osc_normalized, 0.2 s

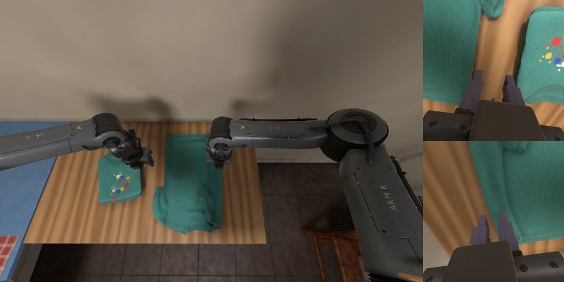R 429 -28 120, 8 0 -100, 0 100 0, 18. L 419 279 132, 0 0 -100, -9 100 0, 33. Base. Head 0 66. Camera 220 0 815, 41 0 -91, 0 -100 0

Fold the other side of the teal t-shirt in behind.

[-0.211, -0.078, 0.054, 0.002, 0.055, 0.001, 0.62, 0.000, 0.000, 0.000, 0.000, 0.000, 0.000, 0.29, 0.000, 0.000, 0.000, 0.000, 0.000]
